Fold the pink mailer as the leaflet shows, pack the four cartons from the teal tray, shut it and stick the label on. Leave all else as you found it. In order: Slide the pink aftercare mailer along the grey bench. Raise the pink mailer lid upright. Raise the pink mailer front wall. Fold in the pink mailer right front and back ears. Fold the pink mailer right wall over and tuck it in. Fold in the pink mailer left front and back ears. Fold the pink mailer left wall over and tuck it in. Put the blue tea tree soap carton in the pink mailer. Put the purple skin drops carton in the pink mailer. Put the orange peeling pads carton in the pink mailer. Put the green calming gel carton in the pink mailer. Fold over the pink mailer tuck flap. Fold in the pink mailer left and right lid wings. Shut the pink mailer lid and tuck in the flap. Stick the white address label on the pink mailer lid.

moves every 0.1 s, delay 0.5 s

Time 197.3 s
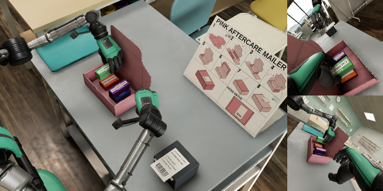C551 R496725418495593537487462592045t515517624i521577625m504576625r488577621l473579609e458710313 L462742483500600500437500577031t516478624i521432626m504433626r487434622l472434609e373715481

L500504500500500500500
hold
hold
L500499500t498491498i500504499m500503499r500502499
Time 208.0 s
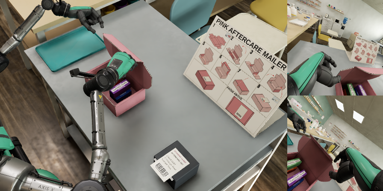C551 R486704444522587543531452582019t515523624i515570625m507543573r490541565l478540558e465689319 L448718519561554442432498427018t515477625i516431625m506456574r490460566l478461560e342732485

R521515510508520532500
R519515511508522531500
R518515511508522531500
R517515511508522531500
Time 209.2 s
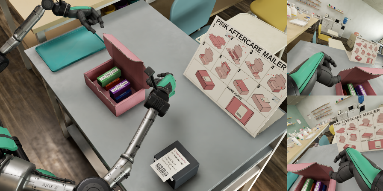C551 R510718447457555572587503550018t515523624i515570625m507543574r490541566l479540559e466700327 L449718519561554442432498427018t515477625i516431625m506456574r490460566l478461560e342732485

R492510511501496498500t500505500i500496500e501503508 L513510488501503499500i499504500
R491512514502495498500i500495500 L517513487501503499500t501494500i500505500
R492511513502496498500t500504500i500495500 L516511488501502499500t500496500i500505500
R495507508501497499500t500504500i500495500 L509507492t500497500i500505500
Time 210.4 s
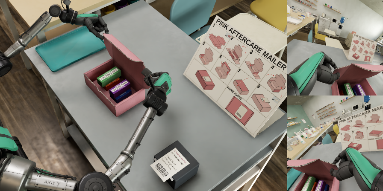C551 R506723453453555569583500556004t515533624i516560626m507543574r490541566l479540559e466703332 L455723513559554440429500430001t515465624i516442626m506457574r490460566l478461560e345734483

R493501496499516500500t500501500 L495500494500485500500t502481492i503521491m501500497r500500497l501500498
R489500495499518500500t501513495i502485494m500500498r500500499l500500499e498494483 L494500491500481500500t504471485i507532483
R488500496500519500500t503525489i504474487m500500497r500500497l500500497e496505488 L494500490500481500500t504469484i506533481m500500497r500500497l501500497
R487500498501519501500t505532483i507468481m500500497 L495500489500481500500m500500497r500500497
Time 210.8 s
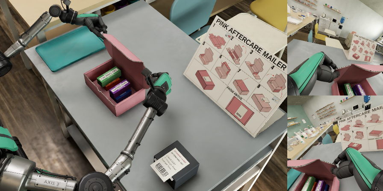C551 R506723453453555569583500556000t515537624i516554626m507543574r490541566l479540559e466703332 L456724513559554441429500429000t515462625i517447626m506456574r490460566l478461560e345734483

R482500499501521501500m500500497r500500497l501500498 L496500483500479500500m500500497r500500497l501500497
R476500502500524500500i507467481m500500497r500500497l501501498 L497501476500477500500m500500497r500500497
R471500507501525500500t507528486m500500497l501501498 L500502470500476499500t507472485m500500497r500500497l500500498
R468500513502524499500t506528485m500500497r500500497l500500498e500521533 L506503466500476498500t506472485m500500497r500499497l500500498
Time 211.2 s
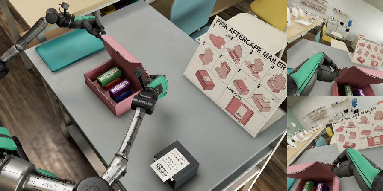C551 R504723451467555577592500539000t514539624i517552626m507543574r490541566l479540559e465700326 L454724512569555453444500417000t515460624i518448626m506456572r490460564l479461558e340738479

R468502518503524499500m500500497l500500498e499521545 L512504465500476498500e523511469
R469504520503523498500t503531484m500500497r500501497l500500498e496522551 L514506466501478497500t503469484m500500497r500499498l500499498e520504483
R470513510502514499500e494519532 L503515470501486498500e500503495
R470524497t502530484m500501497r500501498l500501498e493515504 L490525473e480507494
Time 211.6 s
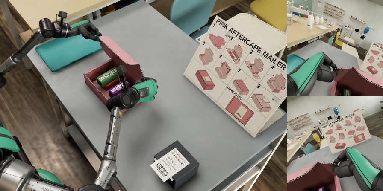C551 R499723450494555583600500508000t513543623i516553626m507544570r490540562l479540555e464706324 L452724507580555478473501404000t513457623i516447626m506456568r490460561l479461555e339745471

R471531490e493513488 L484533477m500499499r499499499l500499499e470512485
R475535490499495502500e493512484 L485536481498505501500
R482537492499494502500i508462479r499501499e494510482 L489537487499506501500
R488537493500493502500e494507480 L491537492499507501500t501469484r500498499l500499500
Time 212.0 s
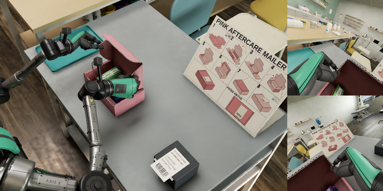C551 R487723454530551581594496467000t518541624i516555627m507544565r490541558l479540552e462716342 L454724494585550512512504401000t518461624i516446626m506456564r490459557l479460552e346751459

R494534495501492500500 L493535497500508500500
R498530495502492499500 L495529500502508497500
R499521497501494500500 L498520500
R499512500 L501511499
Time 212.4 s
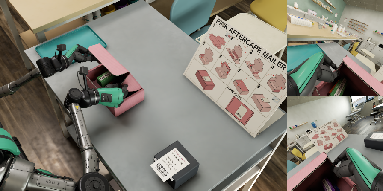C551 R478734448532550581594495466000t517541623i516557627m507545563r490542557l478541551e459721336 L445735486586550514514504401000t518461624i516446626m506455563r490458556l478459551e332755453

hold
hold
R496503499t502526488i506470485r500501500
R492500496t500510496i502488496
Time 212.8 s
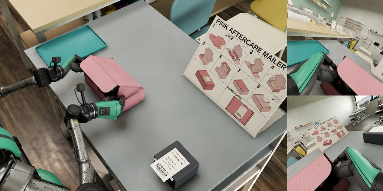C551 R475746445528546584596492473000t517539624i516556627m507545563r490542556l478541551e457723330 L441747485588547509507507401000t517461624i516446626m506455563r490457556l478458551e321755452

R490497494t500499500i501500500r500499500
R490495494499497502500t500499500i500501500r500499500
R490494494
R492493492499498501500t500499499i500499499
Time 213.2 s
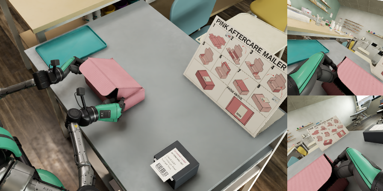C551 R475746445528545585596492473000t517539624i516556627m507545563r490542556l478541551e457723330 L441747485588546509506508400000t517461624i516446626m506455563r490457556l478458551e320755452

R501491479498497499500t500496500i500502499m500500501r500500501l500500501e502484476
R508489467497495496500t499489500i500508498m500500504r500500503l500499503e501473460
R506487470494488489500t498483500i499514498m500499504r500499503l501497504
R501486480490481482500t497490498i500510499m500499507r500499507l501498505 Lt503467484i506530483
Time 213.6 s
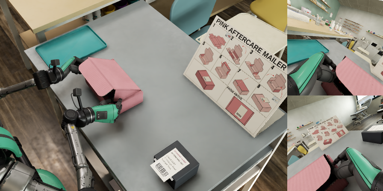C551 R471745442526546585596493474001t517536624i515561627m507545563r490542556l478541551e457723327 L442747485588546509506507400000t518461624i516447626m506455563r490457556l478458551e320755452

R495486492487476478500t498495499i500504500 Lt503466483
R493486498486474476500t499503500m499500506
R492486500486474476500t500506500r500500502l500500502
R492486501486474476500r500500502
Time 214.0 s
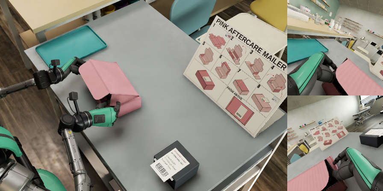C551 R471740433522548585597488481019t518521625i515565626m507544566r490542558l478541553e457714313 L442747484588546507505506400000t517462624i517449625m506455563r490457556l478458551e321755452

R491486501486474477500m500500501l500500502
R491486502486474477500
R490485504486476479500
R489485505485479481500
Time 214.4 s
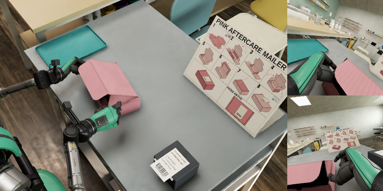C551 R469735429512557581591461515026t515517624i515573625m506543572r490541564l479539557e455705304 L442747485588546507505506400000t517461624i517449625m506455563r490457556l478458551e320755452

R488482510484484485500
R485481515482490490500e518480523
R482482517480493493500 Lt504467483
R479481524477501498500
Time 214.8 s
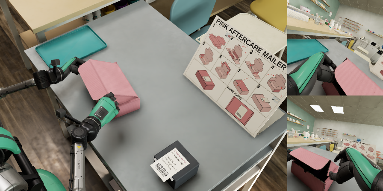C551 R465730429504571570559442555022t515521624i515573625m506543574r490541566l478539559e453696298 L442747485588546507505506400000t517461624i517449626m506455563r490457556l478458551e320755452

R477478534474513505500
R477483544474522509500
R479492552477526510500e505469608
R484504557481527510500e490478602
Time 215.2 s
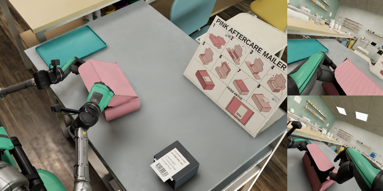C551 R460723432507585553531448579022t515521624i515573625m506543574r490541566l478539559e457689303 L442747485588546507505507400000t517461624i517448626m506455563r490457556l478458551e320755452

R490516561486526509500e479493592
R497527554491521507500e477507572
R504534539496514504500e482514546
R506528523499508502500
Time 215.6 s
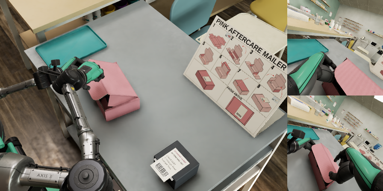C551 R449715447505599514549485586022t515521624i515573625m506543574r490541566l478539559e468674346 L442748485588546507505507400000t517461624i517449626m506455563r490457556l478458551e320755452

R504514509
R501506502i500499500
Lt506467483
hold
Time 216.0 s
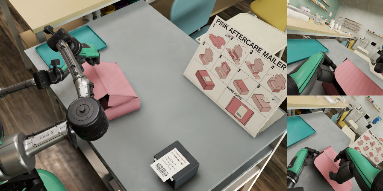C551 R445721468495600495574507567022t515521624i515573625m506543574r490541566l478539559e461673373 L442748485588546507505506400000t517461624i517449625m506455563r490457556l478458551e320755452

R500504500501503500500i500498500 L498502499t503482493i503517493
R499502500502508498500 L494500497t499500500i499500500
R498500500503512496500 L491498496t500501500i500499500
R498498500503514496500 L489496495t500501500i500499500
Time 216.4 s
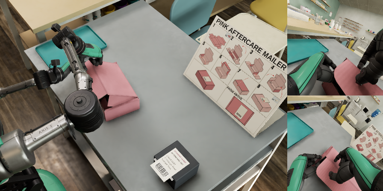C551 R447728473494600494578508562022t515521624i515573625m506543574r490541566l478539559e458676379 L442748485588546508505507400000t517461624i517448626m506455563r490457556l478458551e320755452

R498498499502511496500i500501500 L490494494t500501499i500499499
R499499499501505498500 L490493494t500502499i500498499
R500500500t500500501 L486493504501502501500t499508500i499490499m500501504r500502504l501502502e484494510
L478492520502505502500t499513500i499483499l501502503e472485524
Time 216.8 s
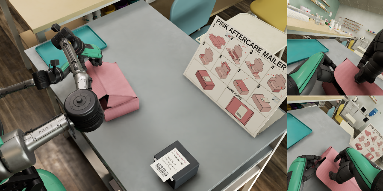C551 R447728473496600497583505556021t515521624i515572625m506543574r490541566l478539559e457675381 L440747484588547507505506400000t517463625i516447626m506455563r490457556l478458551e318755452

Rt500501501i500499500 L480491528505512504500t499516500i499482500m500501508r500502507l501502506e466474539
L490489526510522508500t499517500i499483500e468459555
L500488520514529511500t500517500i500485500m500500506r500500504e475444565
L506488515515532513500t500515500i500486500r500500502l500500502e485432565
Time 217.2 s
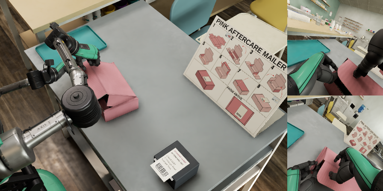C551 R446727473500600500589500545021t515521624i515573625m506543574r490541566l478539559e456675383 L436745482588547507504506400000t517465624i516445625m506455563r490457556l478458551e314753453

Rt500500499 L508490513514532513500t500508500r500500502l500500502
L508491512513530512500
L507491512513528511500
L506491512512527510500
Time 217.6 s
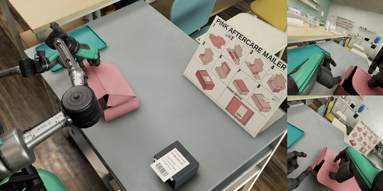C551 R446727474500600500589500545021t515522625i515572625m506543574r490541566l478539559e456675382 L429741492583555492480516403030t515485624i515422625m506457571r490459563l479461557e301737474

L506492512512526510500
L509492511513527510500
L511492509514530512500
L513492508514533512500
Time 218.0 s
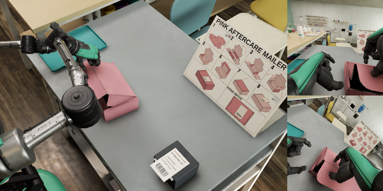C551 R446727473500600500589500545021t515522624i515572625m506543574r490541566l478539559e456675382 L431739496565571473440525424047t515495624i515411625m506457574r490459565l479461559e300716491

L516492508515534512500
L523496506515533511500
L534500503515530510500
L546506498511520506500
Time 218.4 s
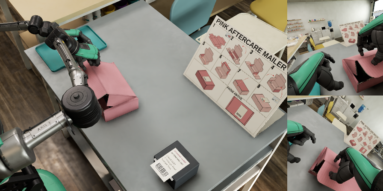C551 R446727474500600500589500545021t515522624i515572625m506543574r490541566l478539559e456675383 L434736502537587466410524463047t515495624i515411625m506457574r490459565l479461559e313708498

Rt501500501 L556512492505506500500
L553522488501498496500
L540531487500496495500e526508485
Rt500501500 L523538488500496496500e509513490
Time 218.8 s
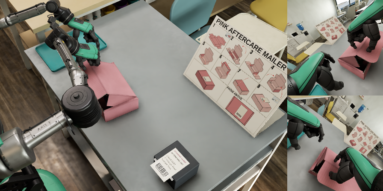C551 R446727474500600500589500545021t515522624i515572625m506543574r490541566l478539559e456675383 L439734506509596473401512508047t515495624i515411625m506457574r490459565l479461559e333709500

L506541488
L497534491
L496517496
hold
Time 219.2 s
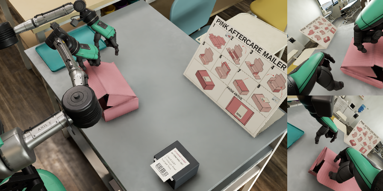C551 R446727473500600500589500545021t515521625i515572625m506543574r490541566l478539559e456675383 L463741502503598480404508525047t515495624i515411625m506457574r490459565l479461559e362707492

Rt500500499 L500500500
hold
R497501498503499495500 L498500499
R492504494507498486500e502494495 L493500496500498500500
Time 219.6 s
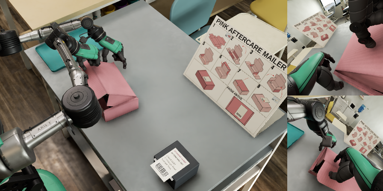C551 R446727474500600500589500545021t515522625i515572625m506543574r490541566l478539559e456675382 L466755497506598481403510523047t515495624i515411625m506457574r490459565l479461559e360713490

R492506493510498480500e500493498 L489499494
R496506495512499478500e497495503 L487500493500498500500
R500507498513500477500e494498508 L490502494m500500501
R502509500512500477500t499499501 L495502497
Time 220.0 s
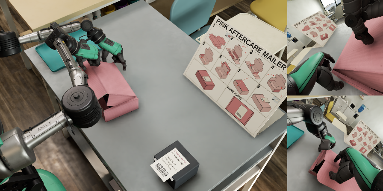C551 R446727473503600501589497546021t515522624i515572625m506543574r490541566l478539559e456675382 L465756497506598481403511523047t515495624i515411625m506457574r490459565l479461559e360714490

R503512501512500477500t499500501
R503516500513500477500 L500502498500500501500
R502513500510500482500 Lm499501501
R502507500505500491500t500503500e492503510
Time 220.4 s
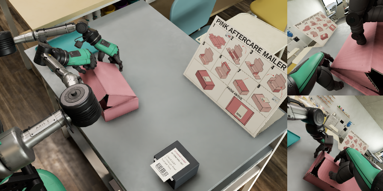C551 R445729472533593518581462544021t515521624i515572625m506543574r490541566l478539559e455673383 L461755495507598481403511520047t515496624i515411625m506456574r490459565l479461559e353715492

R503503501502501497500e496500505
hold
hold
R502500501t502502500
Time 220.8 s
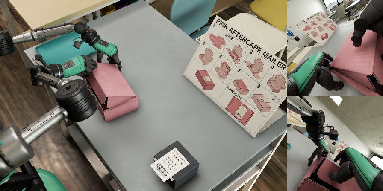C551 R446734472559574532565433536023t514520625i515572625m506543574r490541566l478539559e450677390 L461755495507598481402511519047t515496624i515411625m506456574r490459565l479461559e353715493

R503505500500500500500
R503512499499499501500t503502500 Lm501500500
R504517498498499504500
R503518498497500507500 Lm500500499
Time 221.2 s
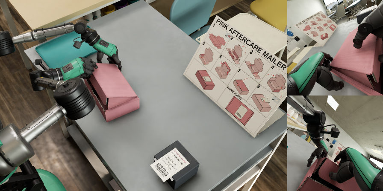C551 R446734473561572533563431535021t514521625i515572625m506543574r490541566l478539559e450677391 L461755495507598481402511519047t515496624i515411625m506457575r490459565l479461559e353715493

R503514499497501507500
Rt500502499 Li500501501
R502502500499500501500
Lm500500501
Rt499504500i500497500
